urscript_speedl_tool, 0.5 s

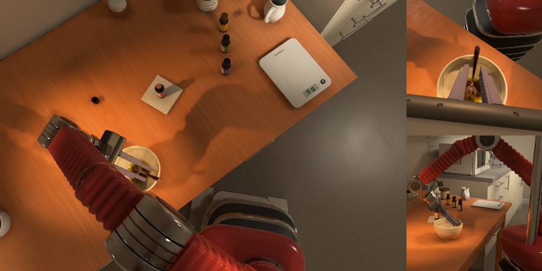R -174 918 77, 61 75 -27, -41 0 -91, 24. Camera 1008, 1 98 21, 100 -1 0

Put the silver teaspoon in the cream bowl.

speedl(in_tool([0.099, 0.001, -0.169, 0.01, 0.01, 0.00]), a=5)
rq_move(126)
